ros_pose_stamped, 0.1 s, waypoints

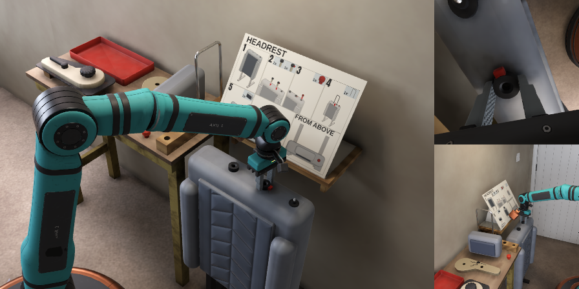R 725 -85 815, 0 0 -100, -100 -9 0, 32. Camera 27 -893 1864, 42 64 -65, 84 -54 1
pose: {position: {x: 0.7252, y: -0.0849, z: 0.8149}, orientation: {x: -0.738, y: 0.675, z: -0.002, w: 0.001}}
gripper: {position: 0.0321}

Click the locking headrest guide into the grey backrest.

pose: {position: {x: 0.7254, y: -0.0852, z: 0.8183}, orientation: {x: -0.738, y: 0.675, z: 0.004, w: 0.002}}
gripper: {position: 0.0561}
